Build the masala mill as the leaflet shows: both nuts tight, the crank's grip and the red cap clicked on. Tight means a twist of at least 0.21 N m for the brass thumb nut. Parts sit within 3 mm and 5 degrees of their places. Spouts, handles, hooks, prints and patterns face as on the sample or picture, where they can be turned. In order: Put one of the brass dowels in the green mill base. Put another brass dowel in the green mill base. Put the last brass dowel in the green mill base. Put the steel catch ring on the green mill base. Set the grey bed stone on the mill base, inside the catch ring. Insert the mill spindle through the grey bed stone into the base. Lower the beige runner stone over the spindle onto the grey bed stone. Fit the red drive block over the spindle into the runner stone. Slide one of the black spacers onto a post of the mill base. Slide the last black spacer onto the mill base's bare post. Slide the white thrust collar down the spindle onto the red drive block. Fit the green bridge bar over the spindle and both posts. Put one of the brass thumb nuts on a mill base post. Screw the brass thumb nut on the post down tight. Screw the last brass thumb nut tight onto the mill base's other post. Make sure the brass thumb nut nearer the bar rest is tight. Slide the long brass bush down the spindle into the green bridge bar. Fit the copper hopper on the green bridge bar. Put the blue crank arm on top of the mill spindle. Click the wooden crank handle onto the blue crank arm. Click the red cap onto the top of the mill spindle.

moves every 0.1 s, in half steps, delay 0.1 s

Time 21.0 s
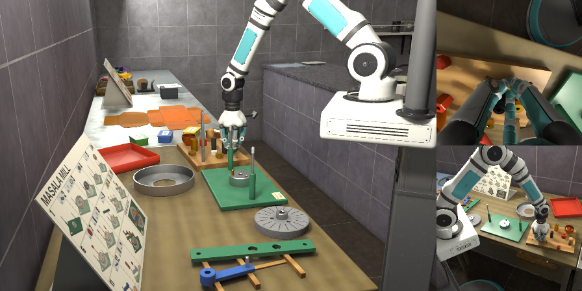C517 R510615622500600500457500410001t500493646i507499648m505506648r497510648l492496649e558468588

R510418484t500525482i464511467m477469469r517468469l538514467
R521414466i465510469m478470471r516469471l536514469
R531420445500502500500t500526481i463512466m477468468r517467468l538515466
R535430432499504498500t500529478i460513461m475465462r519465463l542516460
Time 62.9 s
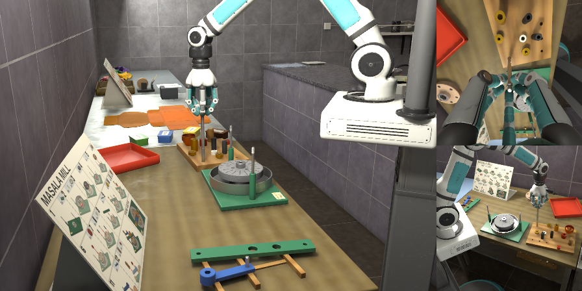C517 R483578600500600500567500426017t500483647i515495647m510513647r491513647l484495647e562458569

Rt500505500i494502500m497496500l505502500
Rt500505500i494502500m497496500r504495500l505502500
Rt500505500i498500499m497495500r501499499l506502500
Rt500501499m496495499l501500499
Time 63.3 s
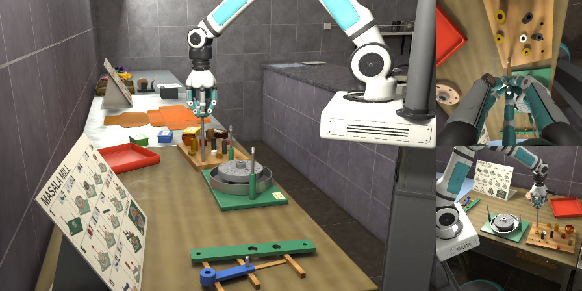C517 R483578600500600500567500426009t500488647i511496649m507510648r493510648l488496648e562458569

Rt500507496i488504493m494491494r507490493l511503493
R504498502t500520486i470510478m483478479r518475479l528509478
R504484502t500530477i459514462m476468462r525465462l540513462
R503466500t500532473i457515455m475465457r527464456l542514456
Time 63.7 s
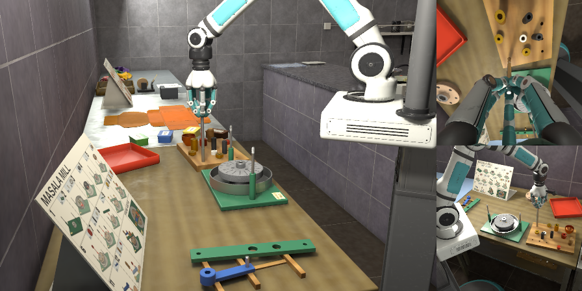C517 R483578600500600500567499426005t500489646i510496647m506508647r494508647l490496647e562458569

R505446496i458514456m476466458
R510432490i458514457
R521426471500498500500t500531475
R533428451l542513457
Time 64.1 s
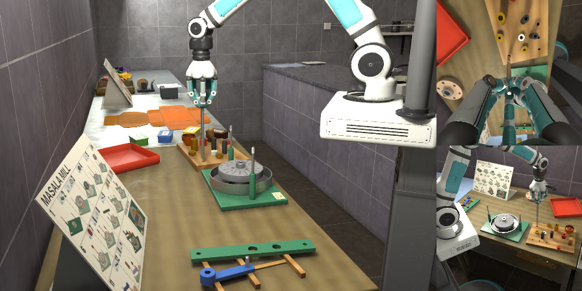C517 R484566599500600500567500426004t500490646i509497647m505508647r494508647l490497647e569453566

R542438434500496500500
R547446427500496500500
R551454422499496498500
R551460422497496500500
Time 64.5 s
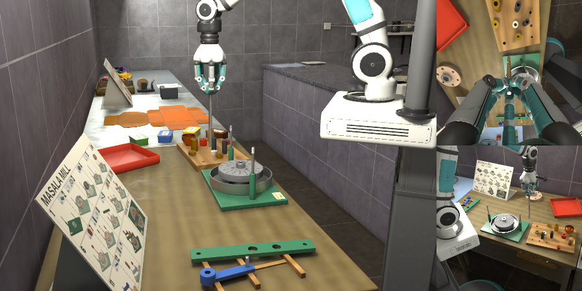C517 R493553584500600500569500428004t500490646i509497647m506508647r494508647l490497647e584446558

R552466421497494500500
R554468420
R554474417500496500500
R553482418500494500500
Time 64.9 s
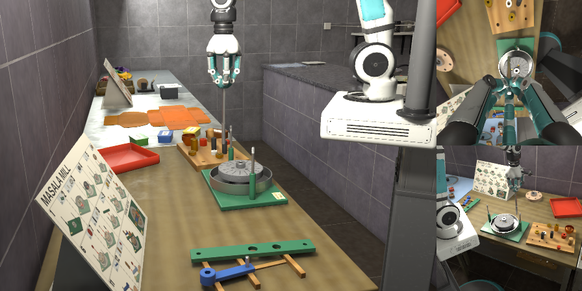C517 R504546566500600500571500430004t500490646i509497647m506508647r494508647l490497647e599443552

R549496426
R541510439497496500500
R527520463
R512522483
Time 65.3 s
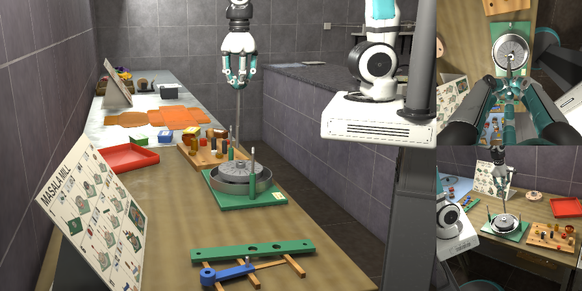C517 R514547551499600500574500432004t500490646i509497647m506508647r494508647l490497647e607442551

R503516495499500498500
R503508500i458513458r526463456l541513458
hold
hold
